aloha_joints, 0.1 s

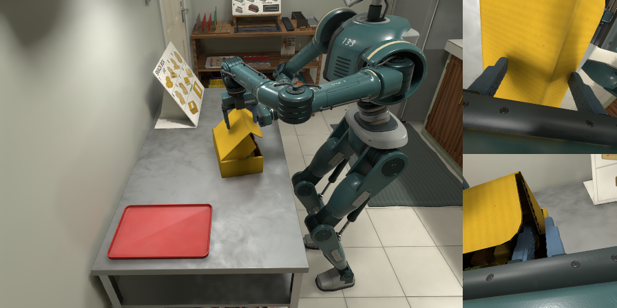R joints 38 31 -87 117 -42 -80 93, 463 -57 900, 98 8 -15, 8 -100 -5, 16. L joints 85 20 -87 87 92 -93 -17, 462 46 951, -12 -2 -99, -99 -11 12, 89. Torso joints 398. Base. Camera 551 1046 1533, -4 -81 -58, -100 7 -4
[1.492, 0.352, -1.511, 1.511, 1.611, -1.626, -0.304, 0.81, 0.656, 0.541, -1.513, 2.036, -0.736, -1.398, 1.620, 0.15, 0.398, 0.000, 0.000, 0.000]

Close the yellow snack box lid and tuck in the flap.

[1.483, 0.353, -1.512, 1.504, 1.612, -1.621, -0.312, 0.76, 0.606, 0.564, -1.534, 2.112, -0.790, -1.449, 1.601, 0.15, 0.398, 0.000, 0.000, 0.000]
